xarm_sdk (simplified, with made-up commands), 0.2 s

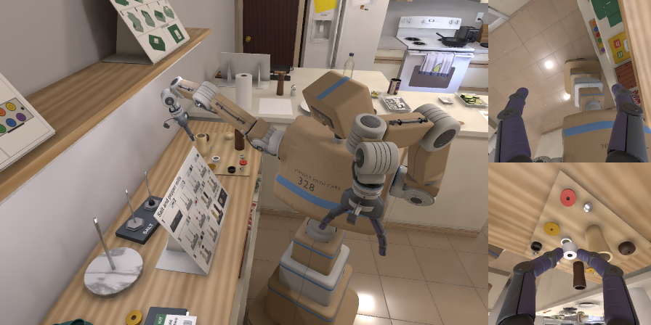R 5 -719 180, -31 18 -93, -51 -86 0, 17, tips 0 -16 146, 0 17 146. L 377 158 341, 0 0 -100, 0 -100 0, 126, tips 0 75 146, 0 -74 147. Base. Camera 943 207 902, -69 -45 -56, -55 84 1
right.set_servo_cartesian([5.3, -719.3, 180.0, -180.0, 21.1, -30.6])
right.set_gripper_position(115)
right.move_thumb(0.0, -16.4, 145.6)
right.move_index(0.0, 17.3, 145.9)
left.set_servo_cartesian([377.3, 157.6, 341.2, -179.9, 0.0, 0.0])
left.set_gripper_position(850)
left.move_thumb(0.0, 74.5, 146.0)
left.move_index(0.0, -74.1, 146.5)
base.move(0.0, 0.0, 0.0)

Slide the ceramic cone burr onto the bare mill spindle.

right.set_servo_cartesian([7.9, -718.4, 180.2, -180.1, 21.2, -30.6])
right.set_gripper_position(14)
right.move_thumb(0.0, -8.1, 142.7)
right.move_index(0.0, 5.5, 141.8)
left.set_servo_cartesian([380.3, 158.1, 340.2, -180.0, 0.2, 0.0])
base.move(31.0, 12.4, -0.1)
